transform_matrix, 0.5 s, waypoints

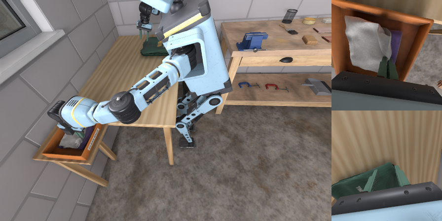R 408 -327 991, 25 1 -97, 97 1 25, 44. L 605 510 851, 14 1 -99, -99 0 -14, 4. Base. Camera 49 820 1481, 14 -62 -77, -99 -12 -8
right matrix: -0.008 0.967 0.254 0.408 1.000 0.006 0.009 -0.327 0.007 0.254 -0.967 0.991; gripper: 0.044
left matrix: 0.000 -0.990 0.142 0.605 -1.000 0.001 0.012 0.510 -0.012 -0.142 -0.990 0.851; gripper: 0.004
base: 0.000 0.000 0.000

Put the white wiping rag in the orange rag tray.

right matrix: -0.009 0.967 0.253 0.408 1.000 0.007 0.010 -0.327 0.008 0.253 -0.967 0.991; gripper: 0.045
left matrix: -0.004 -0.908 0.420 0.596 -1.000 0.007 0.006 0.509 -0.009 -0.420 -0.908 0.848; gripper: 0.000
